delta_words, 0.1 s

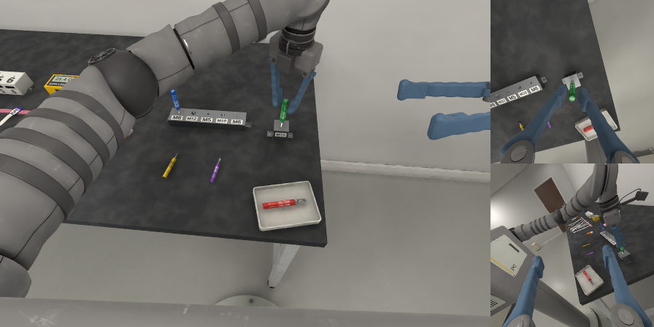R 260 270 288, -97 19 12, 18 35 92, 124. L 99 444 482, -1 100 0, 81 1 -59, 25. Camera 565, 0 83 56, 100 0 0

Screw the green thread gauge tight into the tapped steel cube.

L left 1 ccw 40
